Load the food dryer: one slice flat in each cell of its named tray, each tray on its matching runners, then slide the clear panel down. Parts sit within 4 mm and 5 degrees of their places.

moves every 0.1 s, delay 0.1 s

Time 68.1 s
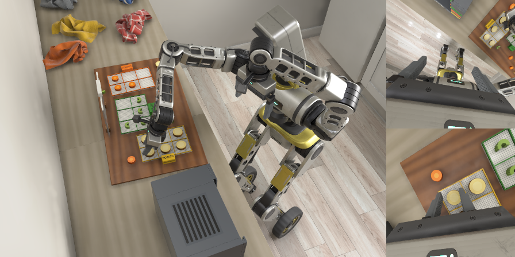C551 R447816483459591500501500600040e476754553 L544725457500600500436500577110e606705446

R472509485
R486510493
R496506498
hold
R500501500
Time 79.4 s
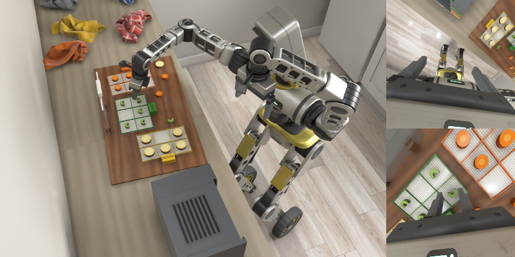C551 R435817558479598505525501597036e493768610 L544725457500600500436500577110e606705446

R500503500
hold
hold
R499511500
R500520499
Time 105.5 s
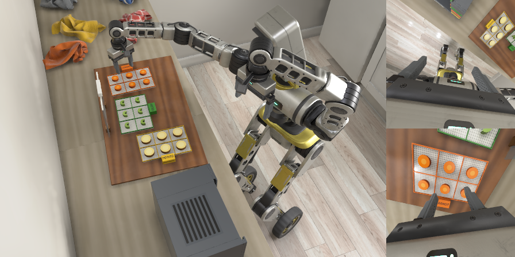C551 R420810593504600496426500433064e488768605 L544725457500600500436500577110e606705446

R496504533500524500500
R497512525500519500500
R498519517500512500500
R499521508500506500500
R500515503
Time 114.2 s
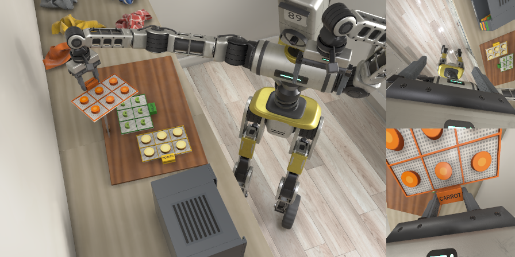C551 R401765522505600495429500429052e465729543 L583691444500600500408500539110e643671463

L500500500
R502500499500498500500
R505501497500495500500
R509503495499492499500
R512505493499489499500
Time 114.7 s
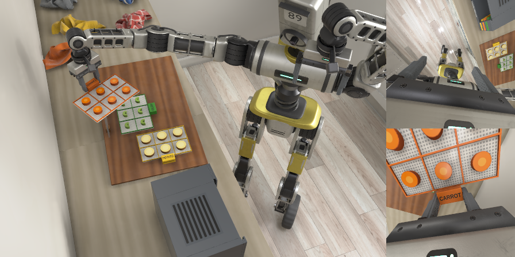C551 R402766520505600496433500425052e465729545 L583691444500600500408500539110e643671463

R515506491500485500500
R517507490500483500500
R519507489499483499500
R519507489499483499500
R519507490500482499500
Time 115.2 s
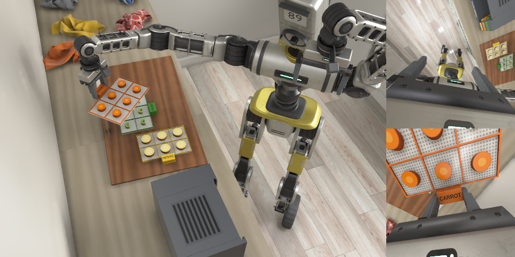C551 R411770515506600497458500409052e466734553 L583691444500600500408500539110e643671463

R519507490500482499500
R519507489499482499500
R518507489499483499500
R518508490500483499500
R519508490500482500500
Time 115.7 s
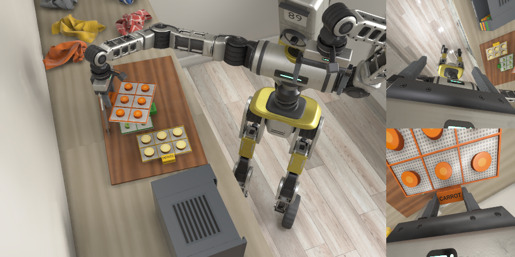C551 R421774509507600499491500400052e467736559 L583691444500600500408500539110e643671463

R519507490500482500500
R519507490500482499500
R520507490500483499500
R520508490500483499500
R519507491500482499500
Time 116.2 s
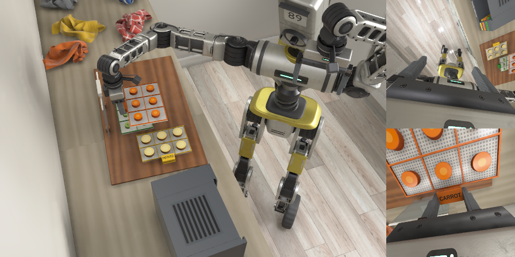C551 R431778504506600502525500403052e468737561 L583691444500600500408500539110e643671463

R519507491500482500500
R520508490500483500500
R520508490500483499500
R520507491500482499500
R520507491500482499500
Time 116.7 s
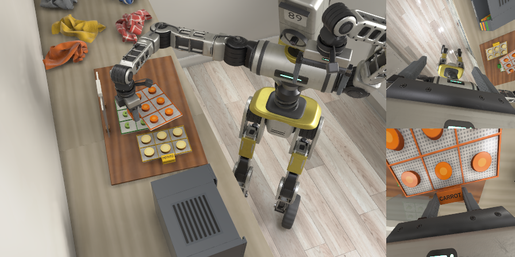C551 R442783498505600504556500417052e468738562 L583691444500600500408500539110e643671463

R520507491500482499500
R520508491500482500500
R520508491500483500500
R521508492500483499500
R521508492500483499500
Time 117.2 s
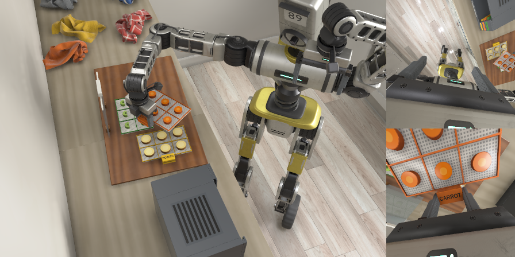C551 R453788493504600505581500441052e468738561 L583691444500600500408500539110e643671463

R520508492501483500500
R520507492501483500500
R521507492500483500500
R521507493500483499500
R520508493501484499500
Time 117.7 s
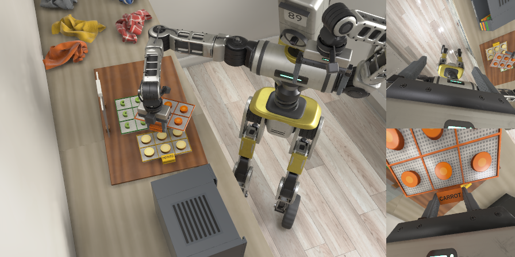C551 R465792489502600506596500471052e467738558 L583691444500600500408500539110e643671463

R520508493501484500500
R519507493500485500500e498497491 Le500500500
R513504496500490500500
hold
hold
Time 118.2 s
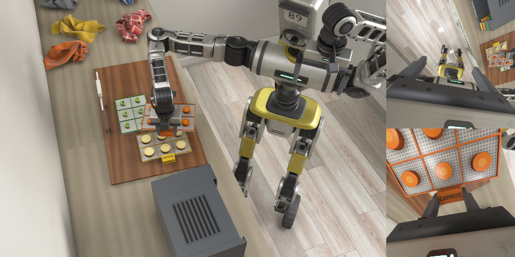C551 R474796486500600506600500495052e466738554 L583691443500600500408500539110e643671463

hold
R509502497501493500500
R518506495501486500500
R521508494501484500500
R521508494500484500500
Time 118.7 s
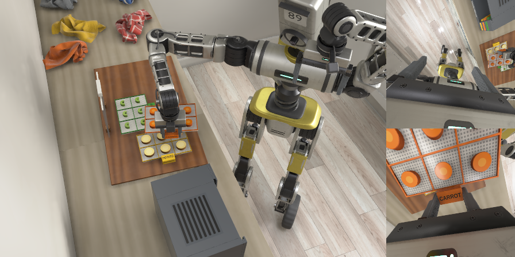C551 R478798484499600507600500509052e466738552 L583691443500600500408500539110e643671463

R521507494500484500500
R522507494500484500500
R523508494501484500500
R523508495501484500500
R523508495500484500500
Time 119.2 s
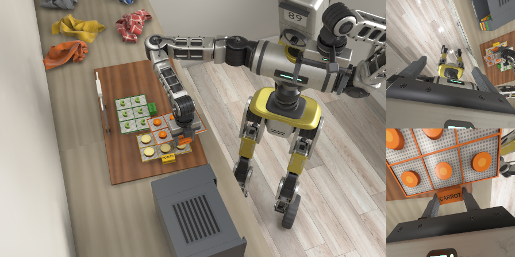C551 R491802481497600507592500539052e465739544 L583691444500600500408500539110e643671463

R523508496500484500500
R524508496500483500500
R526508495500483500500e501500477
R527509496501483500500
R527509496501482500500
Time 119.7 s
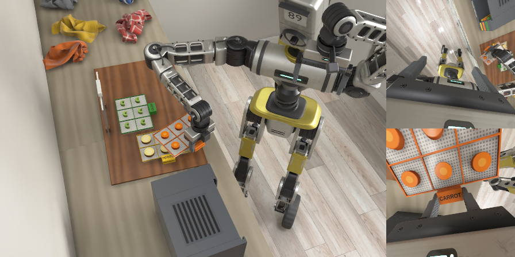C551 R504807478495600505575500566052e464740534 L583691444500600500408500539110e643671463

R528509497500482500500
R528508497500483500500
R529509498500483500500
R530510498500482500500
R531509499500482500500
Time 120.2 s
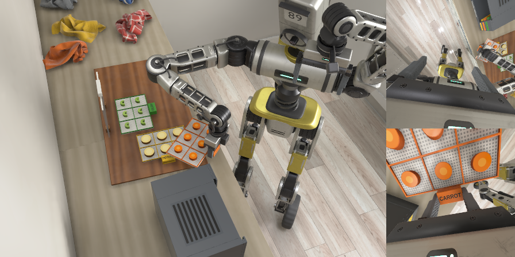C551 R520812476494600503549500587052e467743520 L583691444500600500408500539110e643671463

R531509499501483500500e512505468
R531509497500483500500e515505467
R531508495500482500500e519507466
R532508495500482500500e520507467
R532507493500483500500
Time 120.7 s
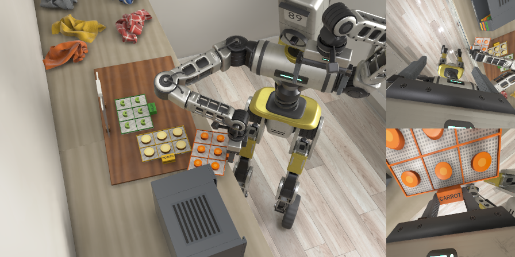C551 R537818475494600502516500599052e474747502 L583691444500600500408500539110e643671463

R532506490500483500500
R531505488500483501500
R529503486500484501500
R527501484500486500500
R525500483500488500500
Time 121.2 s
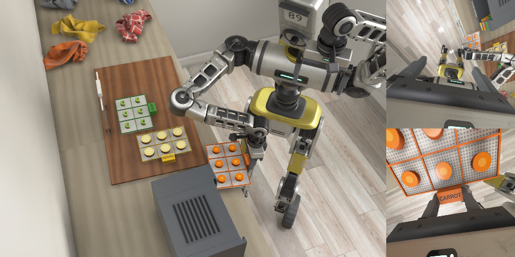C551 R554821468493600500484499599052e488750485 L583691443500600500408500539110e643671463

R522499481499489500500
R519497480499490500500
R517496478500492500500
R515495477500494500500
R513493475499494500500
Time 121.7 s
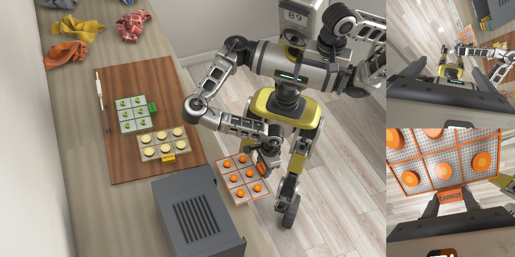C551 R564820458494600499467499594052e499750476 L583691444500600500408500539110e643671463

R511492473499495500500
R509491471500497500500
R507489469500498501500
R506487467
R504485464499500500500
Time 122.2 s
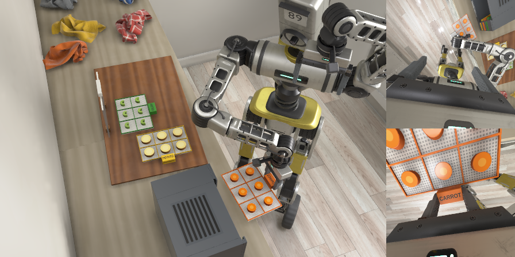C551 R570815441494600498460499591052e508748471 L583691443500600500408500539110e643671463

R501485462499501500500
R500484462499502500500e518489492
R499484464499503501500
R497484467499504501500
R496486471499504500500
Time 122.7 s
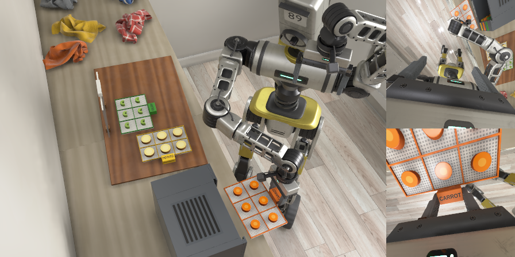C551 R571807421494600498463499593052e517744467 L583691443500600500408500539110e643671463

R496490479499503500500
R498494487
R498497494500501501500
R497499497
R496499499
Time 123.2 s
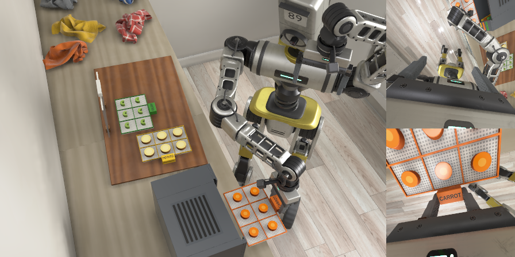C551 R569803413494600498466499594052e523742466 L583691444500600500408500539110e643671463

R497500499
hold
hold
R500499501499500501500
hold
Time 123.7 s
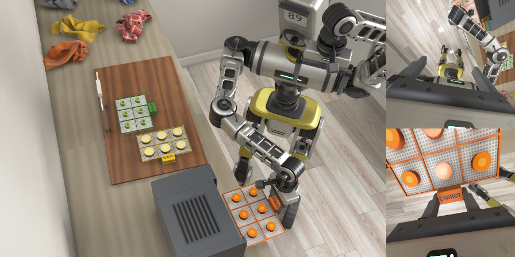C551 R568803412494600498467499594052e522742466 L583691443500600500408500539110e643671463

hold
R497501500500500500500
R495502501
R492502500
R491501498500500500500
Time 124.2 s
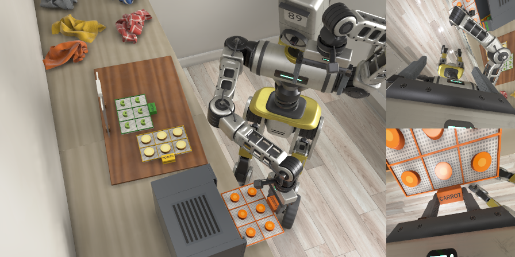C551 R567804413494600498467500594052e521742466 L583691443500600500408500539110e643671463

R490500496
R491499496
R493499497
R495499498
hold
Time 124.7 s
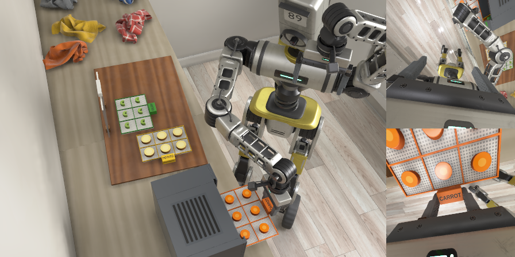C551 R562804411494600498467500594052e519743467 L583691443500600500408500539110e643671463

R499500500
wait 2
R496499498
R491499496
R482500493
R475500491
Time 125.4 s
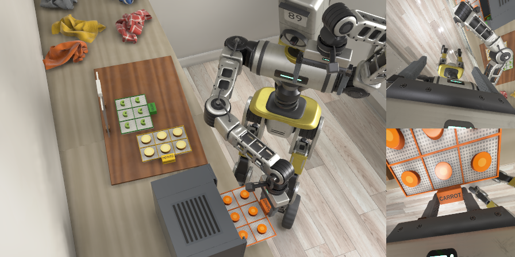C551 R560804410494600498467500594052e518743467 L583691443500600500408500539110e643671463

R469500489
R465500487e490498504
R464500487e492497502
R464500487e493498503
R467500488e497500500
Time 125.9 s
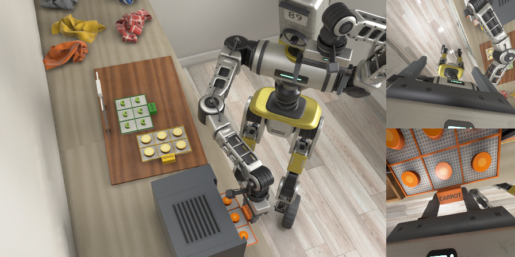C551 R543804404494600498467500594052e512742469 L583691443500600500408500539110e643671463

R472499489
R480500493
R488500496
R495500498
R499500499
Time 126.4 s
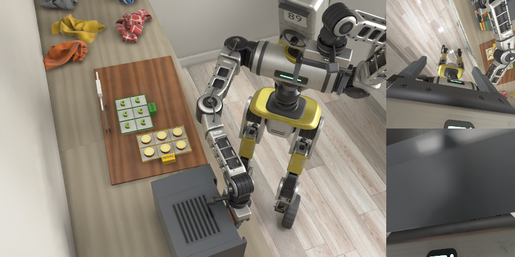C551 R529804399494600498467500594052e511743469 L583691443500600500408500539110e643671463

hold
hold
R500500500
R500502499500500500510
hold
R500501500
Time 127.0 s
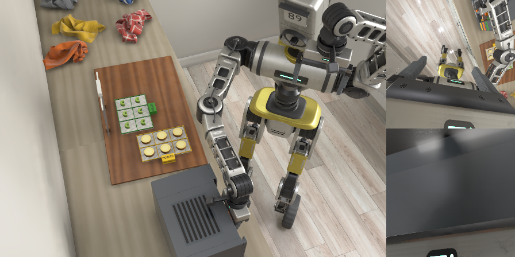C551 R529805399494600498467500594052e512743469 L583691444500600500408500539110e643671463

hold
R501500501
R505498502500500501500
R509496504499500504500
R512495505496500510500
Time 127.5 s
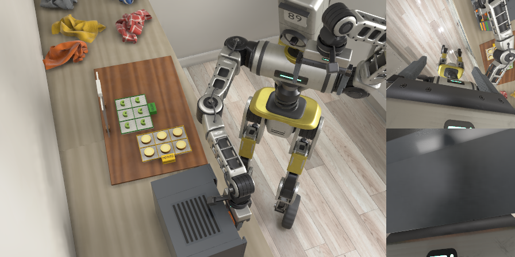C551 R530805399492600498467500594062e512743469 L583691444500600500408500539110e643671463

R512495505494499515500
R509495503495499514500
R506497502496500510465
R503498501
hold
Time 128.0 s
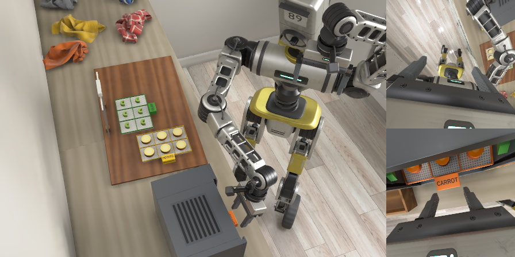C551 R535802401472595489466500594045e513740468 L583691443500600500408500539110e643671463

R500500500500500500500
R500500500
R497500499
R494500498
R491501497
R488501496
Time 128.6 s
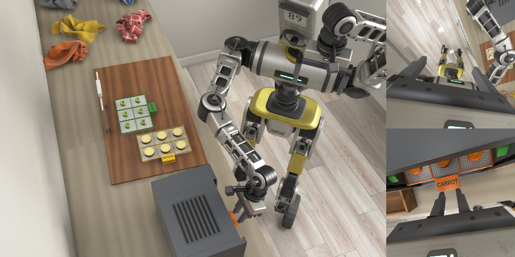C551 R534802401471595489466500594027e513739468 L583691444500600500408500539110e643671463

R483500494
R481500493
R484500494
R490500496
R495500498
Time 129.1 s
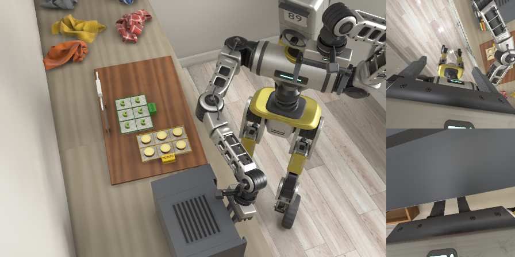C551 R526802398472595489466500594027e512740469 L583691444500600500408500539110e643671463

R498500499
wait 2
R500500500
hold
R501500501
R509499503
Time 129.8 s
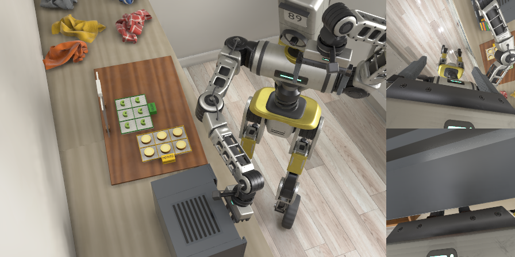C551 R525802398471595489466500594027e511740469 L583691444500600500408500539110e643671463

R518498507e504495497
R528498515500501500500e502493498
R530499524500502501500
R517500536500504501500
R501500546500507501538
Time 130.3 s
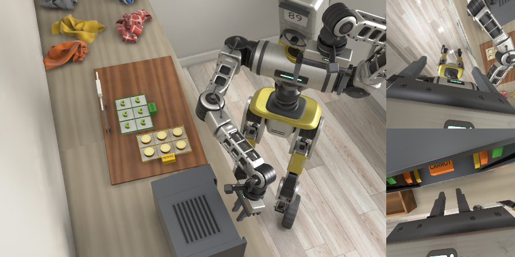C551 R535802404471595490467500595027e512738469 L583691444500600500408500539110e643671463

R489500554500509501500
R484501559501511501500e462494523
R480501561501512501500e464494525
R476501560501514501500
R471502558501516502500
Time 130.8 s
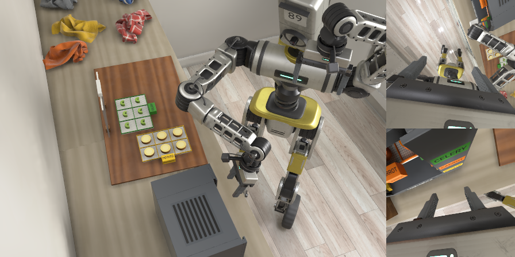C551 R531802433467594494484500599065e493735480 L583691444500600500408500539110e643671463

R465503555501519502500
R459503550501522502500
R453503544501525503500
R448503539502529504500e473499545
R446504533503532504500e478499543
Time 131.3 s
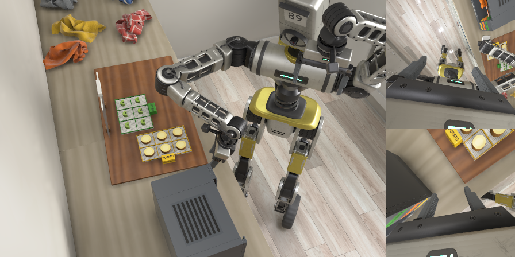C551 R511803462464593507521501598065e475736500 L583691444500600500408500539110e643671463

R447504526503536504500e485501535
R449504521504539505500
R455506514505540505500
R462508507506538505500
R470513503505532504500
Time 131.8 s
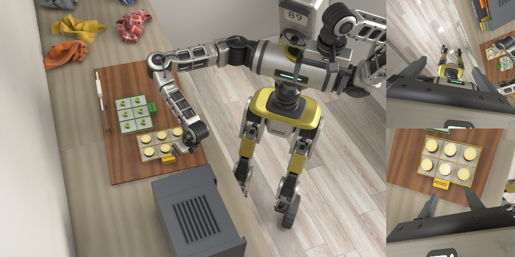C551 R483806476472589537579499561065e467737517 L583691444500600500408500539110e644671463

R479519501504524502500
R488523501503515501500
R494522500501507501500
R498515500
R500508499500500500500
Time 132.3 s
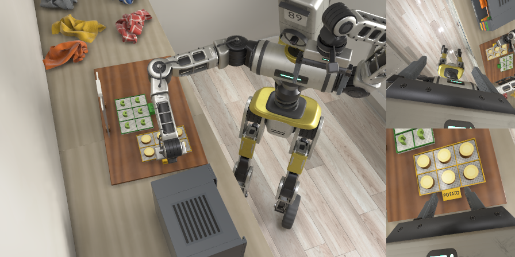C551 R473816477487585552597500525065e468743515 L583691443500600500408500539110e644671463

R500503500500500500500
hold
hold
hold
R500511500
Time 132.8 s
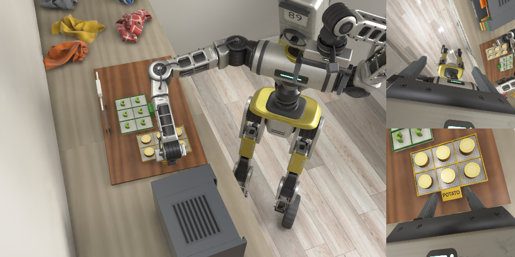C551 R473818477487585552597500525065e469744514 L583691444500600500408500539110e644671463

R500522500500499500500e503507493
R500520500e503505493
R500510499
R500504500
hold
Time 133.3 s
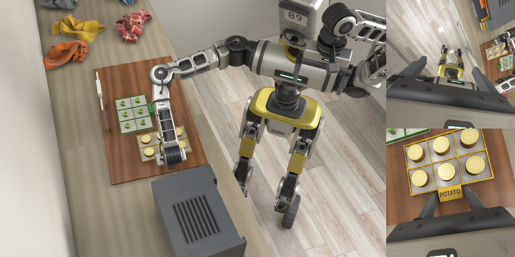C551 R473825476487585552597500525065e470746512 L583691443500600500408500539110e643671463

hold
R500500500499500500475
hold
R500500500500500500500
hold
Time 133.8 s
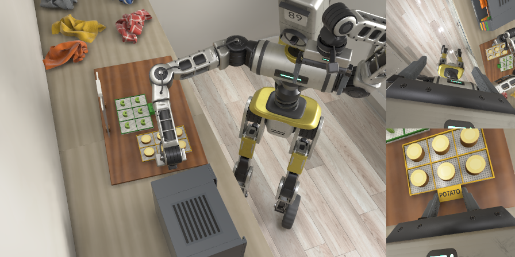C551 R473826477487585551597500525052e469746512 L583691444500600500408500539110e643671463

R500498500
R500492500
R500485500
R500482500
R500482500
R500488500
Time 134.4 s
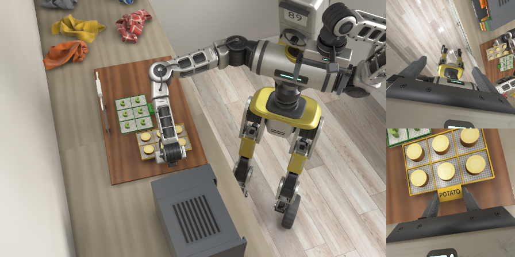C551 R473820477487585551597500526052e469744514 L583691444500600500408500539110e643671463

hold
hold
hold
R504500501501498500500
R509499502501495500500
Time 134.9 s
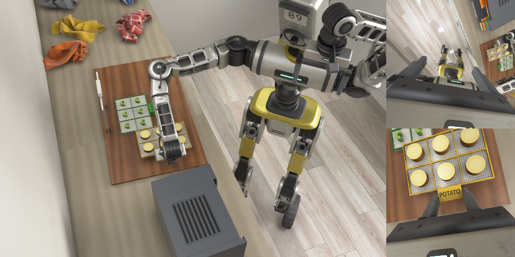C551 R473818477487585551597500526052e468743514 L583691444500600500408500539110e643671463

R517498504501490501500
R523498505501486501500
R528498506501484500500
R530498505501483499500
R531498505501482500500
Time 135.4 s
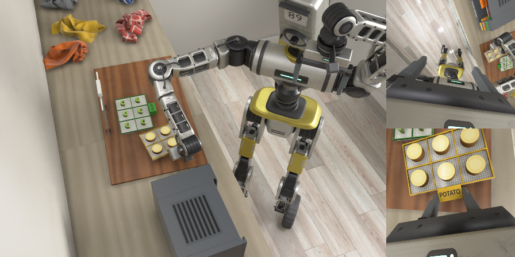C551 R484817479475585546588500548052e469743514 L583691444500600500408500539110e643671463

R532498505501482500500e505497486
R532499504501482500500
R532499503501482500500
R533499502501482500500
R533499501500483500500
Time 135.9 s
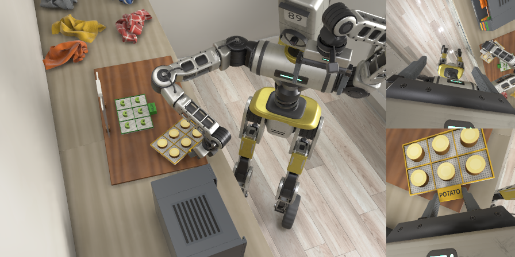C551 R502817481460585535566500575052e472743506 L583691444500600500408500539110e643671463

R533500500500483500500
R534500499501482500500e521499469
R535501497501482500500e527493464
R536501496500482500500e529497466
R536502495500482500500e532504469
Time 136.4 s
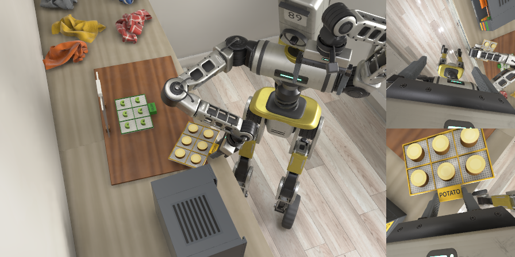C551 R521817480451585520536499593052e482743490 L583691444500600500408500539110e643671463

R537502493500482500500e535500469
R538503491500483500500e541496469
R539503489500483501500e542498472
R539505486500483501500
R538506484500483500500
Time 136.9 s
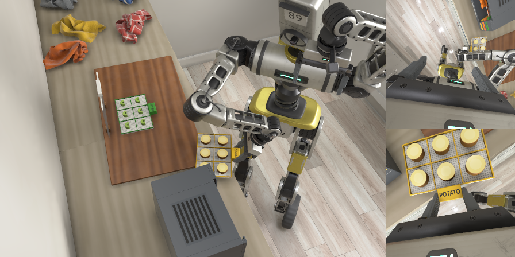C551 R540818476447585504506500600052e502743474 L583691443500600500408500539110e643671463

R534505483500485500500
R530504483500488500500
R525503483500490500500
R522502482500491500500
R519501481500493501500
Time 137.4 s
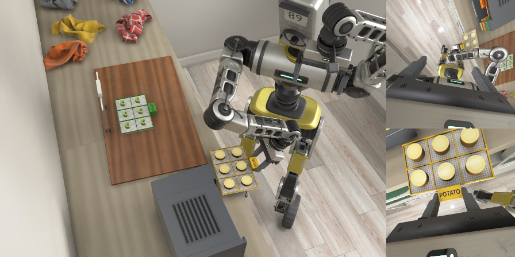C551 R559822466449585489478499598052e519746467 L583691444500600500408500539110e643671463

R517500480500494501500
R515500480499494500500
R513499479499495500500
R511498478500496501500
R510497478500496501500
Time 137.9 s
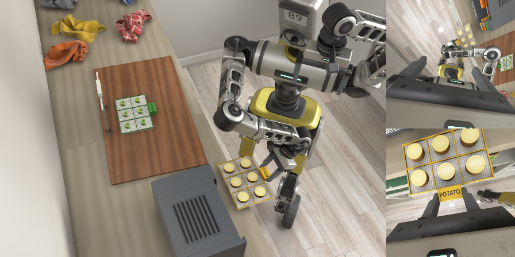C551 R567822454450585484468499595052e528746465 L583691444500600500408500539110e643671463

R508497478499497500500
R506496477499498500500
R505495476499498501500
R504495475
R503495474500499500500
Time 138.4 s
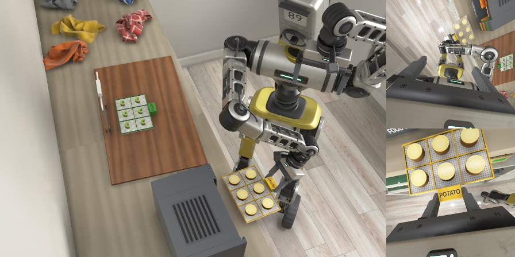C551 R571820441451585481463499593052e532745464 L583691444500600500408500539110e643671463

R502495474
R500494474
R499493474499501501500
R498493474
R498493474499501501500
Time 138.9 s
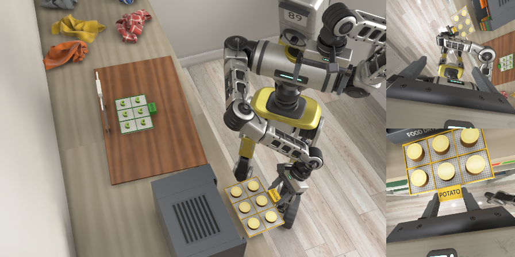C551 R571817427451585482463499593052e536745464 L583691443500600500408500539110e643671463

R497493474499502501500
R496493476500502500500
R496494481
R497496488499501501500
R497498494
